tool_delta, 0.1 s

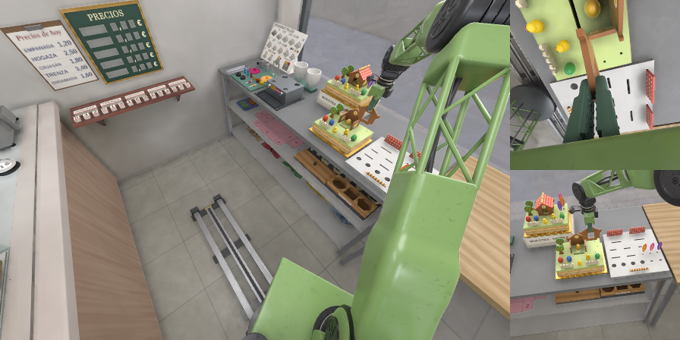R 577 564 822, 0 100 0, 82 0 58, 6. Camera 760, 0 79 62, 100 0 0

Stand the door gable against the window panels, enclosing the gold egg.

R547489504500500500498
